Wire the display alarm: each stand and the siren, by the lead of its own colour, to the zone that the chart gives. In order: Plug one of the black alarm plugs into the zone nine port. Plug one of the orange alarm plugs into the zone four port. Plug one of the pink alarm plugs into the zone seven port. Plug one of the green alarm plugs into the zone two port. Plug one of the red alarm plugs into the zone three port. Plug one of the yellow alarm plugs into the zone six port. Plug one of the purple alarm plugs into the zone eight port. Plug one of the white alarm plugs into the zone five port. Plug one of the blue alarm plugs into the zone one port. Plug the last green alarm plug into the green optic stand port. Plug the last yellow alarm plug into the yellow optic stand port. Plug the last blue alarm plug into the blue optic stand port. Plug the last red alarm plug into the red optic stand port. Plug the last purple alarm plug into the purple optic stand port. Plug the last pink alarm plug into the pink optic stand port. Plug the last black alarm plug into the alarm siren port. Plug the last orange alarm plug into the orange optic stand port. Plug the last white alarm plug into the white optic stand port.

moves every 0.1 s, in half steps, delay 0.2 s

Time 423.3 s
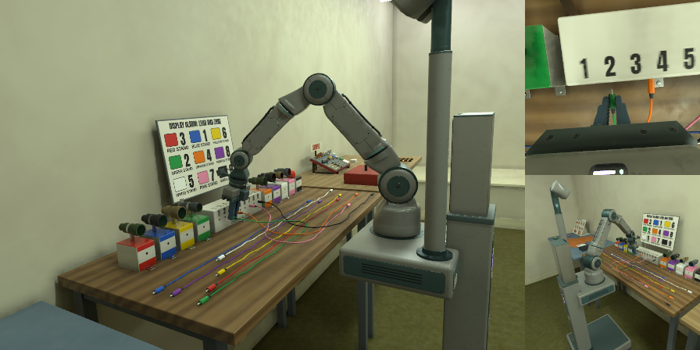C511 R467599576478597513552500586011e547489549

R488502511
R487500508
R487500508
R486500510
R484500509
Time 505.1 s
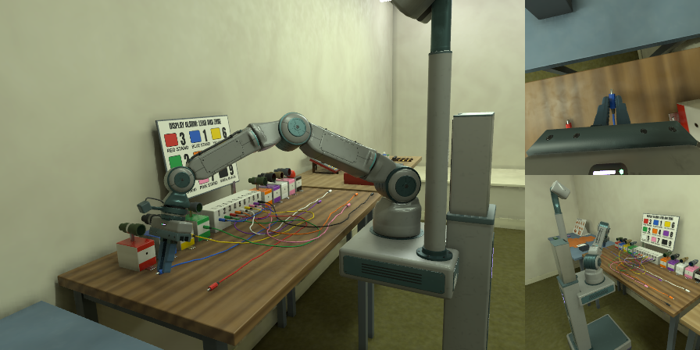C511 R432596467478594473423500564011e520519520

R512484557501552498500
R514496558501552498500
R512500557502554501500
R514500558502554501500
R515500556502552501500
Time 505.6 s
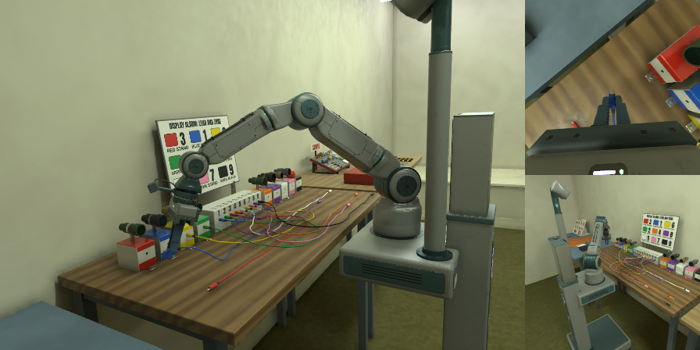C511 R435590482469594486462501593011e530505520

R512502557500552500500
R510504558500554500500
R503508560501554498500
R496512562501552498500
R486522561502550501500
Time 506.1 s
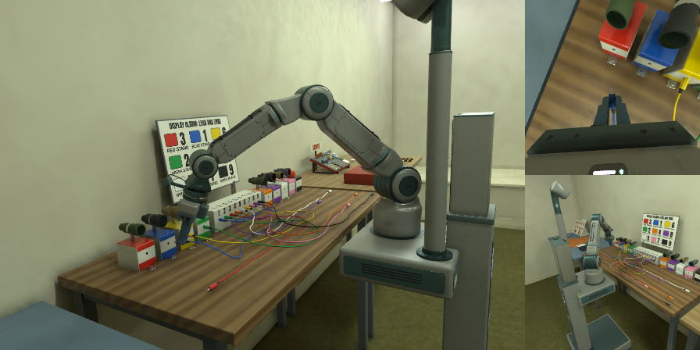C511 R438591497466594503512501599011e536499515

R472528556502548501500
R467528546500536500500
R468526533500520500500
R476518521500508500500
R486512510
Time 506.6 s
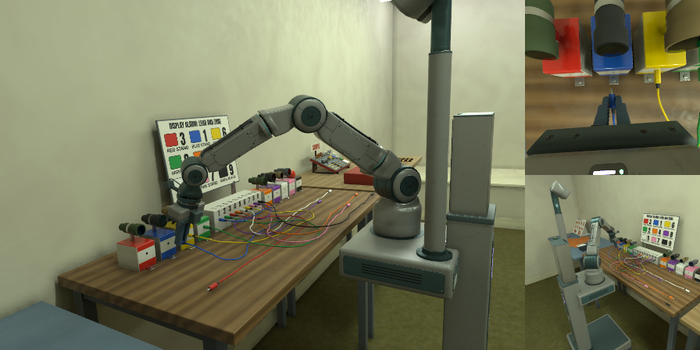C511 R432597511471594517550500587011e531506511

R494506506
hold
hold
hold
hold
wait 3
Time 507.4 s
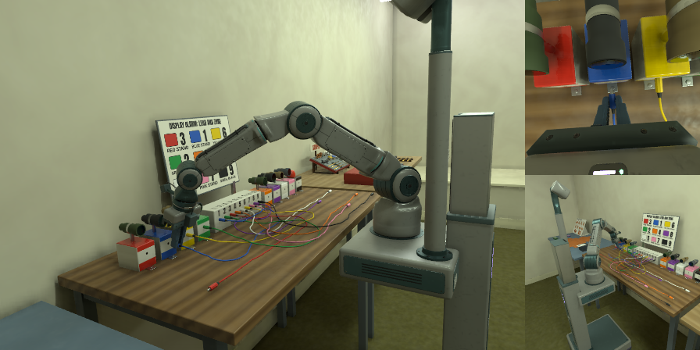C511 R429599514471594517552500586011e527510512

R494500504
R489500507499502502500
R486500510
R487500508
R487500508
R486500510
R484498509
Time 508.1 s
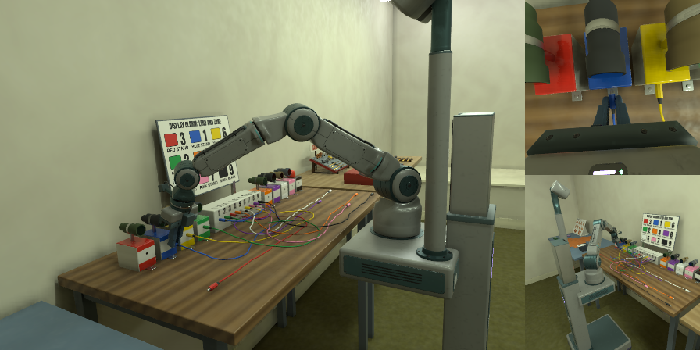C511 R427599515471594517552501585011e526512513

R482500511
R482500511
R482500509
R487500508
hold
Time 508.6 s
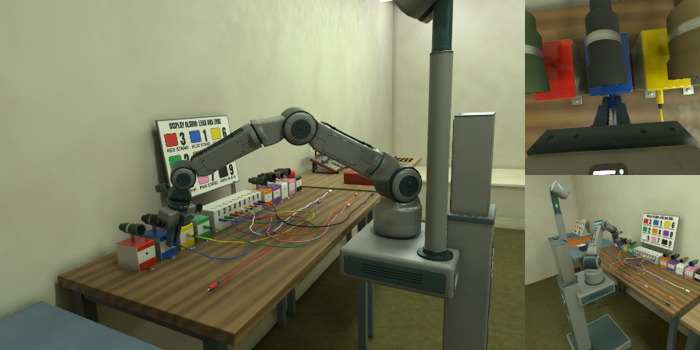C511 R425599517472594517552500585011e524515515

hold
R492500504
R497500501
R500500500
R503500497
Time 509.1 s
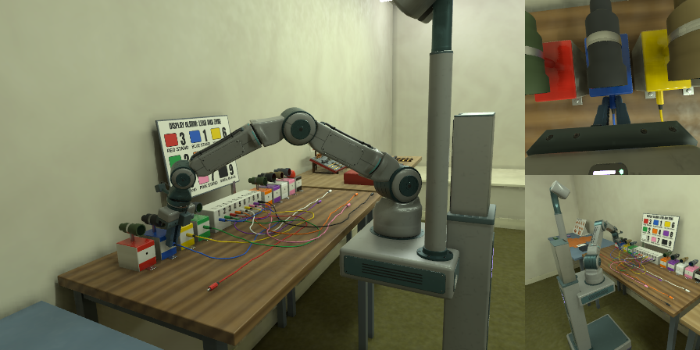C511 R425599517471594517552500585011e524515515

R503498499502500501500
hold
hold
R503498499500500500510
R503498497500500500509
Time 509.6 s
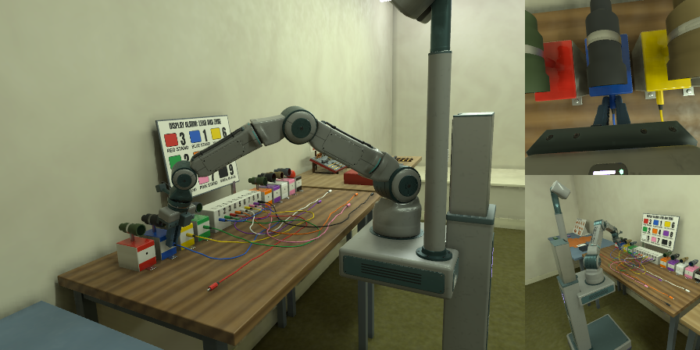C511 R425599517470594518552500585011e525513514

hold
R502500501
R504490499
R511472498
R522450486500488500500
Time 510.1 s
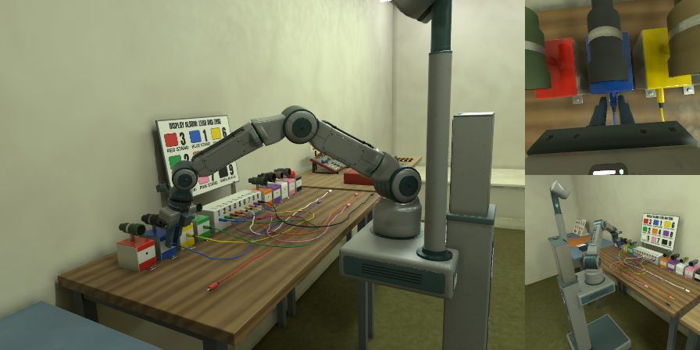C511 R425599516470594518552500586020e525513514

R534436474500470500500
R541436459500456500500
R545450450501450503500
R543472443501448503500
R542488438500448500500
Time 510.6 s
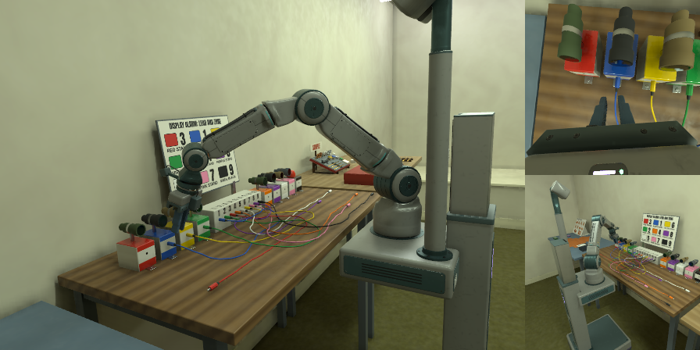C511 R433585509466594510530500595020e534501515

R540498440500450500500
R537502441499450502500
R537504441497448501500
R536502443497448501500
R536504443499448502500
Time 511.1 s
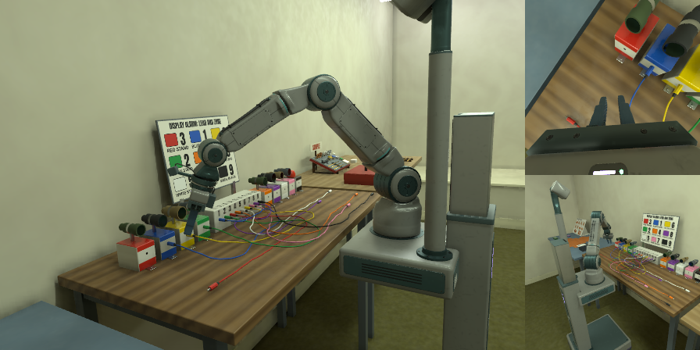C511 R444583492463593493482500598020e542492520

R538504439499448502500
R540510438498450499500
R540518438498450499500
R540530440498450499500
R536540445497454501500
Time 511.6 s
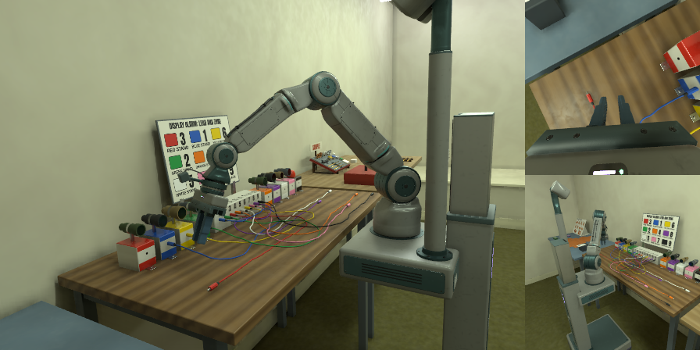C511 R454585476470592476438500578020e543491525

R529544457497464501500
R521540469498478499500
R513528481500488500500
R508518490
R506508496
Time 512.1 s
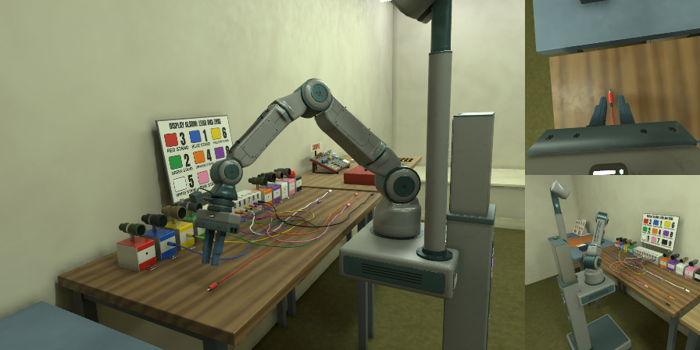C511 R462595464479592467416500554020e537496527

hold
hold
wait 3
R500522500
R500544500500498500500
R498552499
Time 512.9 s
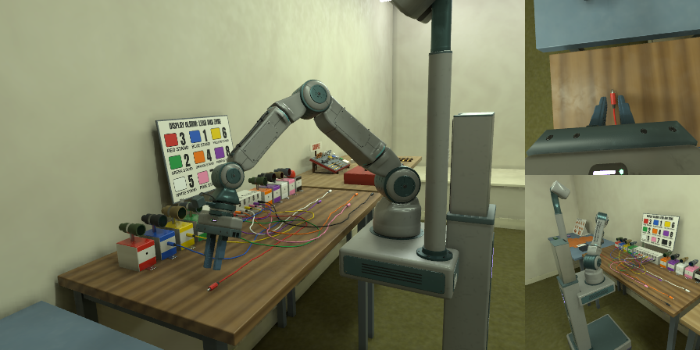C511 R463597463479592467415500553020e536496527

R500546500
R503532499
R500518500
R499508502
hold
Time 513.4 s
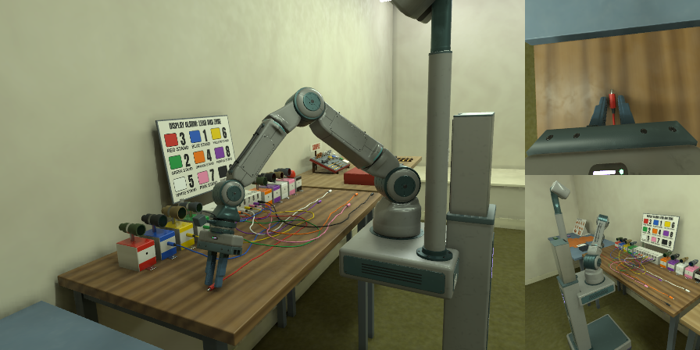C511 R463608463479592466415500552020e532502526

hold
hold
hold
R500502500500500500480
hold
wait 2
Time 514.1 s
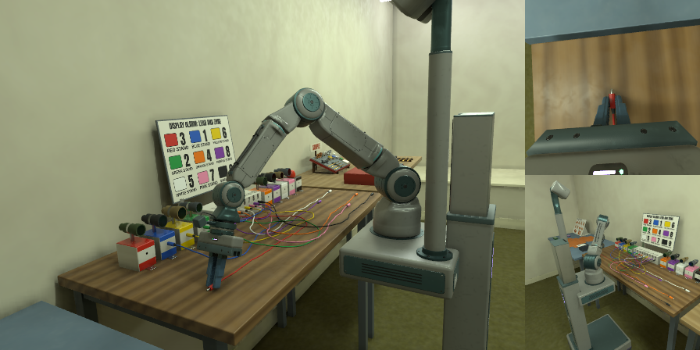C511 R463609463479592466415500552010e531502526

R502490501
R502468501
R497442501500510500500
R492424506500526500500
R481426513500540500500
R466442526500548500500
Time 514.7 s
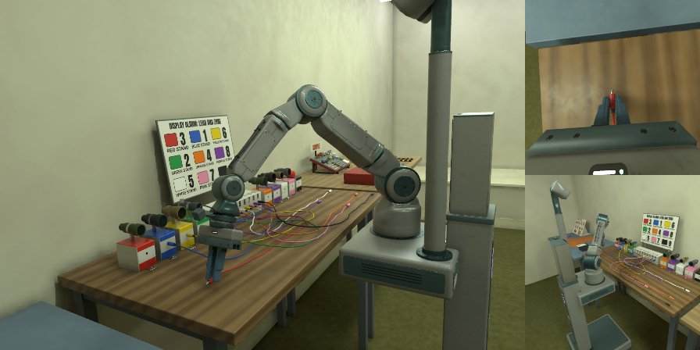C511 R463603463478592467416500555010e534499526

R454466535500552500500
R449486538500554500500
R449498538502554501500
R451502538502554501500
R452502536500554500500
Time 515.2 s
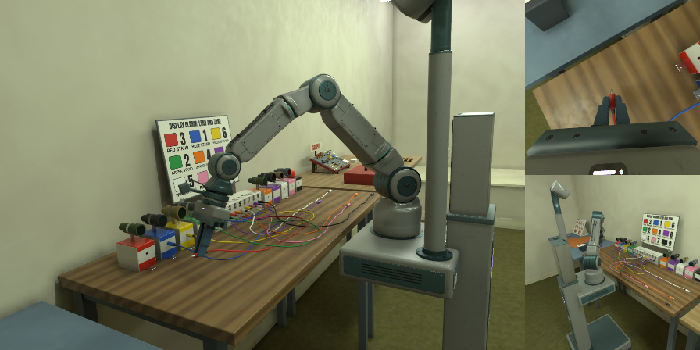C511 R453590470467592479448501585010e541493518

R452500536500554500500
R452504536502554501500
R452506536502552501500
R449510538502552501500
R446514541500554500500
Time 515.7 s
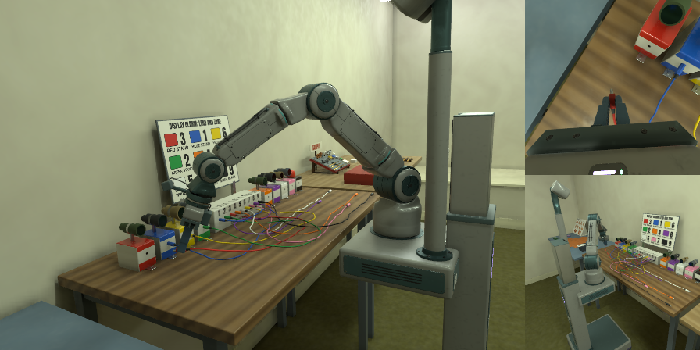C511 R440590480461592498496500600010e538499507

R442520539499552502500
R443526538499548502500
R449526533502536501500
R459524526502520501500
R473518518499508502500
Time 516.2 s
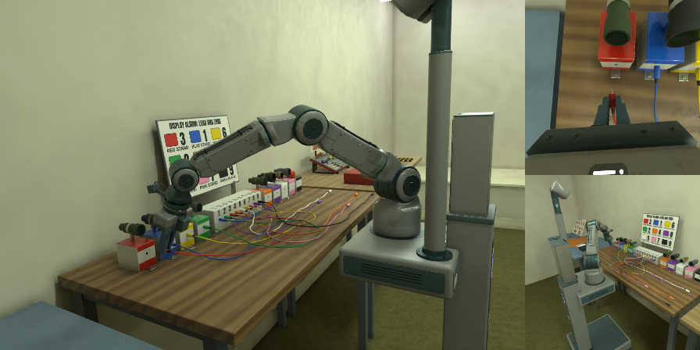C511 R425595491465592516543500590010e528515501

R483510511
R492504506
hold
hold
hold
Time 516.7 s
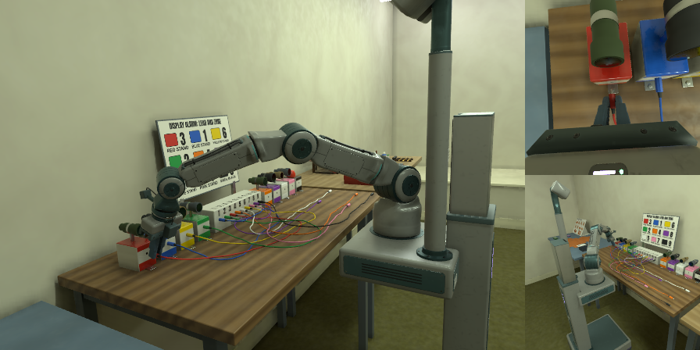C511 R418599495466592520552500586010e522525502

R500500500
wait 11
R496498505
R492498510
R488500511
R487500508
R487500508
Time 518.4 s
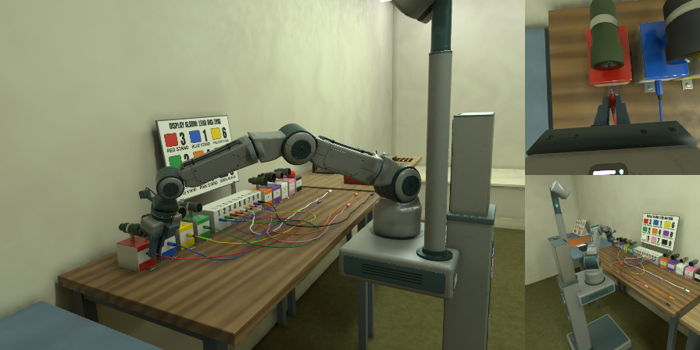C511 R417599496466592520551500586010e521526503

R486500510
R484500509
R482500511
R482500511
R482500511
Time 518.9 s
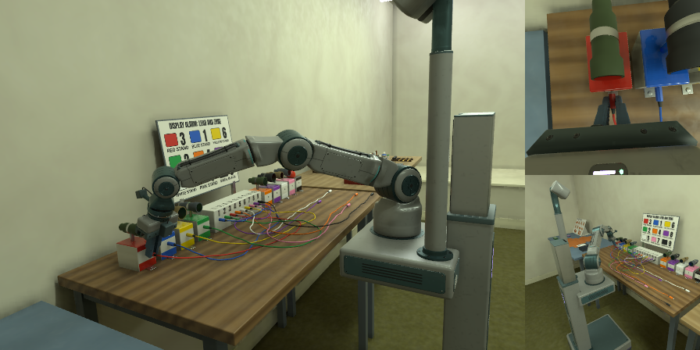C511 R415599498467592520552500586010e519531504

R487500508
hold
hold
R492500506
R497500501
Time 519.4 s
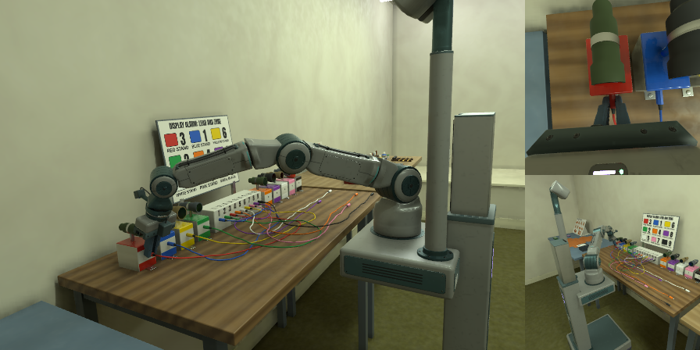C511 R414599498468593519552500586010e518533505

R502500501
R504498499
R504498499
hold
hold
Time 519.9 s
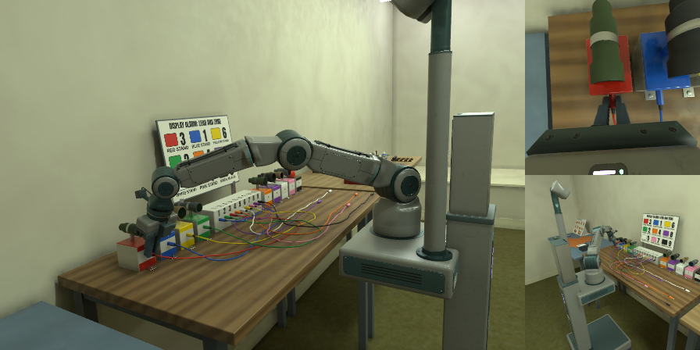C511 R414599498466592519551501586010e519530505

R502498501500500500500 B500500500
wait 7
R500500500500500500510
hold
hold
hold
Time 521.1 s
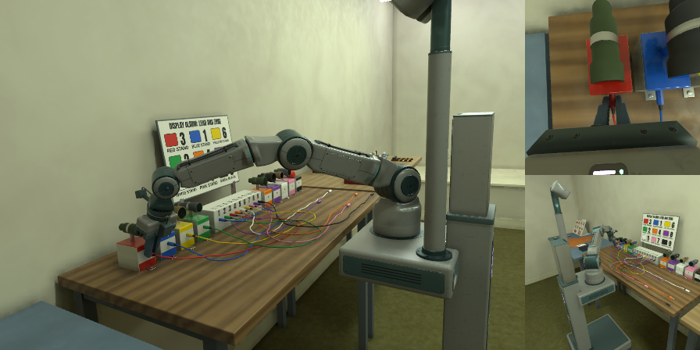C511 R414599498466592519551501586015e519530505

R503494499
R511478493
R522458491503502499500
R541430497502504501500
R557422511500506500500
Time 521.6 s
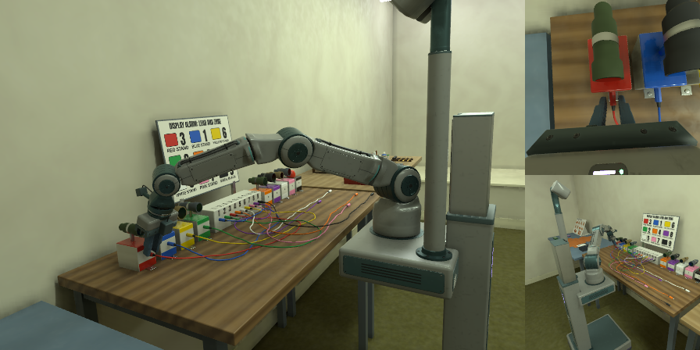C511 R415596497466592520551501586020e520528504

R576438545498512499500
R584468575499518497500
R587488593501522498500
R585496597501524498500
R585502599501526498500
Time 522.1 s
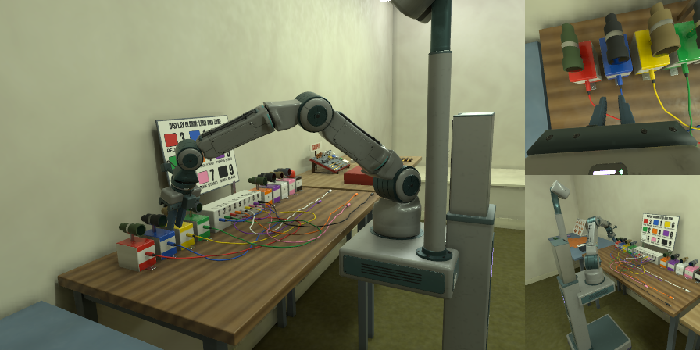C511 R433582508469592523560501580020e534505505

R585502599499528497500
R585502599499528497500
R585500599501530498500
R585502599501532498500
R583502598501532498500
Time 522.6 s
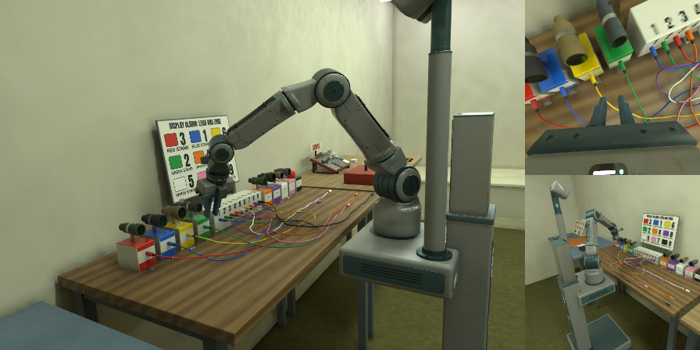C511 R457582535476593529578500562020e548489512

R582500600499532497500
R585500599498532499500
R585502597500534500500
R584502596501534498500
R583502598499534497500
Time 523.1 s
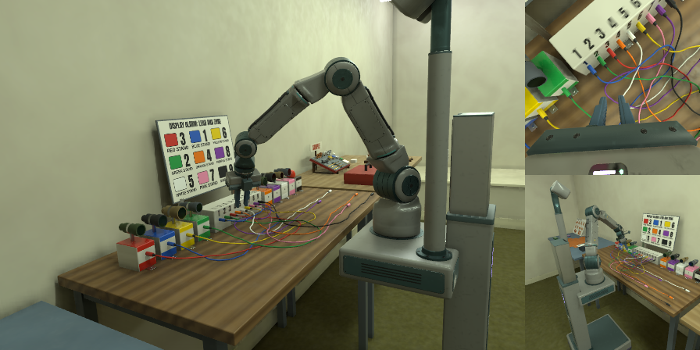C511 R480583562486593534593501536020e558481520

R585500599498534499500
R585500599500534500500
R583502598501532498500
R583502598499532497500
R583502598498532499500
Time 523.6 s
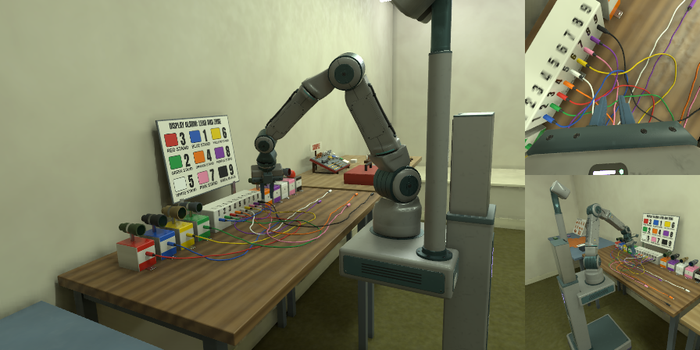C511 R503583588498593536600500505020e564477528

R584500596500532500500
R582500595500530500500
R582502595500528500500e488508536
R583502598500528500500
R582502595500526500500
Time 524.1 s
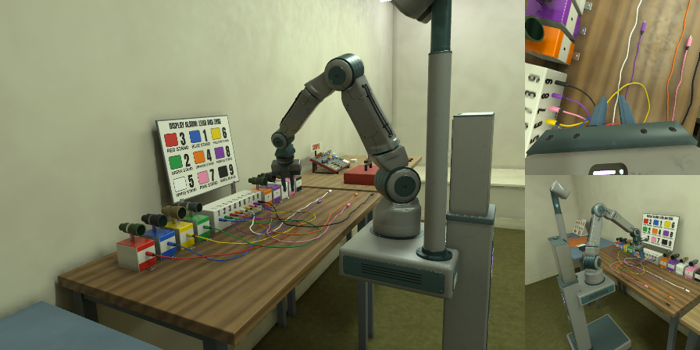C511 R525584615508594534597500476020e564477537

R582502595500526500500
R582508595500524500500
R578516592500520500500
R570534581500518500500
R555548563500514500500
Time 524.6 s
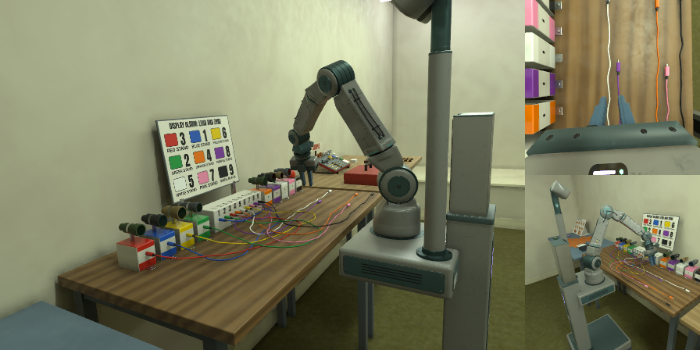C511 R548585641516594530589500453020e560481551

R536546542
R521534524
R511522510
R505512504
hold
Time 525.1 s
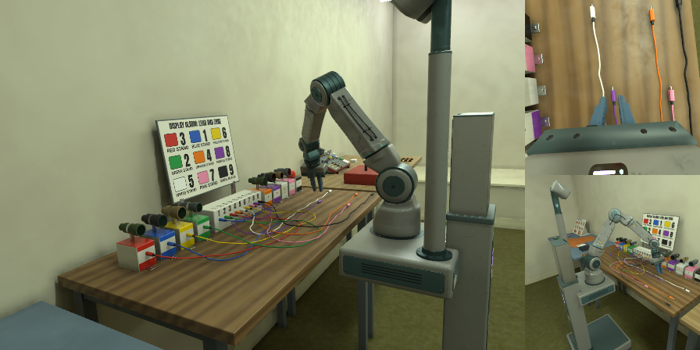C511 R559596654519594528584499446020e557488567

R500502500
hold
R500500500
hold
hold
R500504500
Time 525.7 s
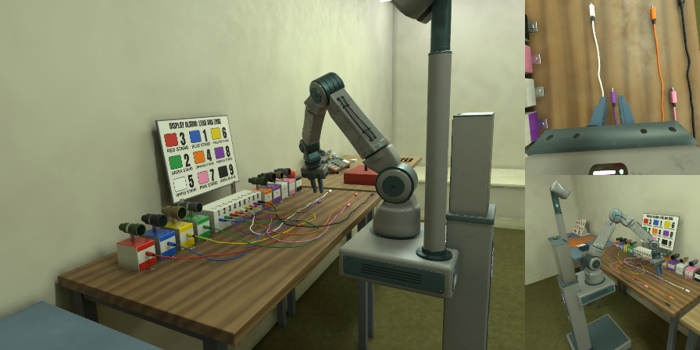C511 R559597654519594529585500447020e556488568

R502522501
R503542503
R501550503
R500546500
R501532498502500501500
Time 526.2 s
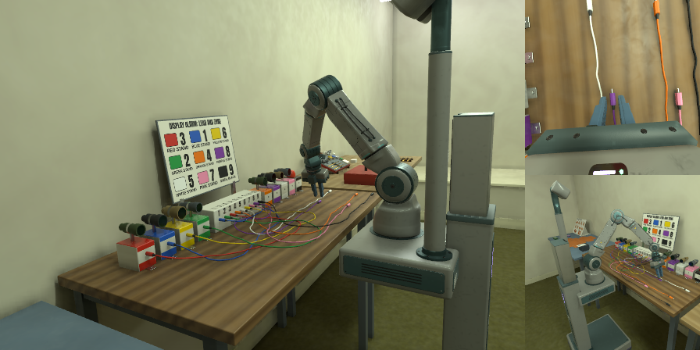C511 R560603654519594529585500447020e555490570

R501518498
R500508500
hold
hold
hold
hold
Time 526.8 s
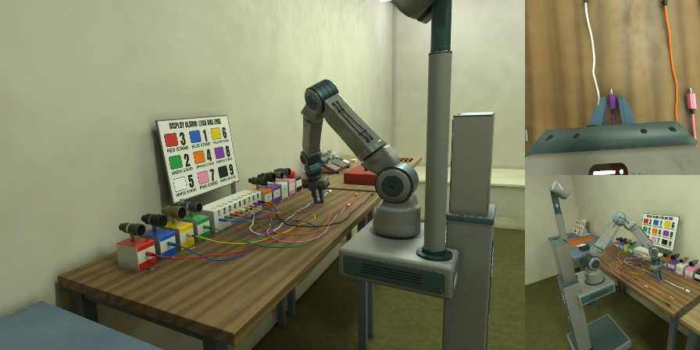C511 R560609654518594529584500446020e553494573

R500502500500500500480
hold
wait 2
R501490503
R501470503
R498448499500490500500
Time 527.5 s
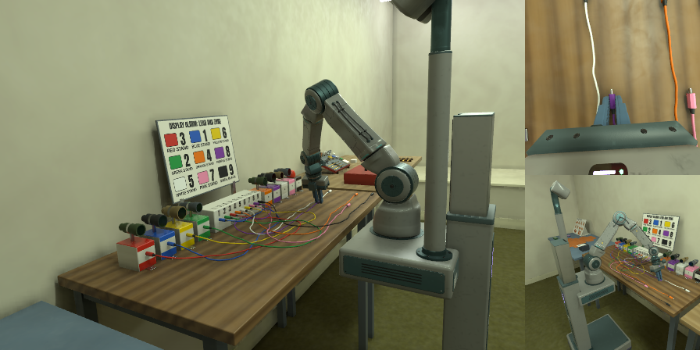C511 R560609654518594529584500446010e553494573

R496436499500470500500
R489436501500456500500
R478446503500450500500
R465460503498448499500
R456476504500446500500
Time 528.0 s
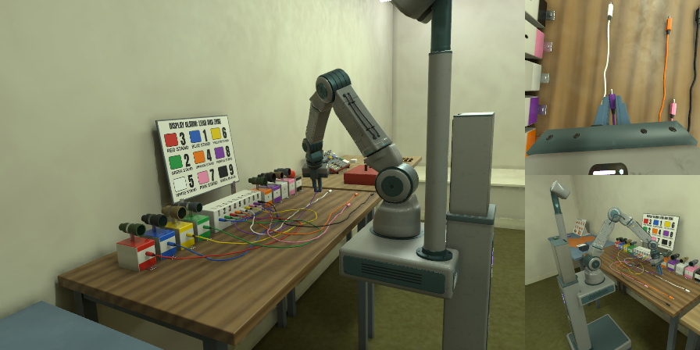C511 R558594654511594533595500468010e562485568

R452488505499446502500
R450496504499448502500
R451500507500448500500
R451504507500446500500
R453506507499446502500
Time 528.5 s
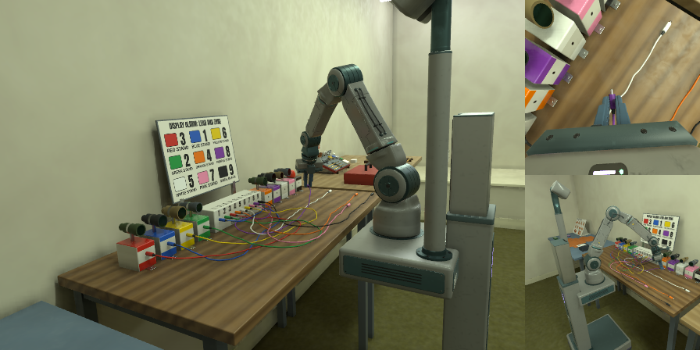C511 R546590656494594534598500517010e572481569

R453508507499446502500
R452512511499446502500
R449516514500448500500
R450520517500450500500
R451522519499452502500
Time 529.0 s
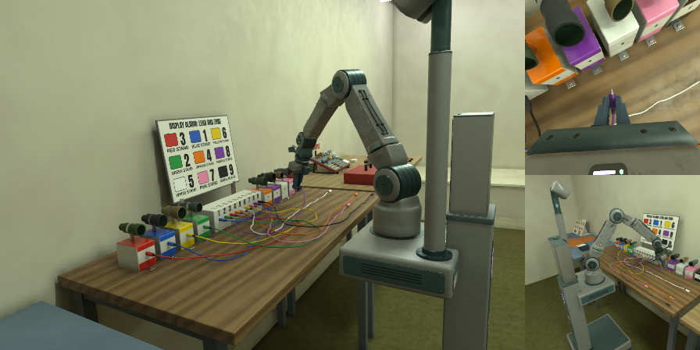C511 R533592658478594526578500563010e577484578

R457522521499462502500
R466522518500478500500
R475516511502490501500
R483510507
R492506506
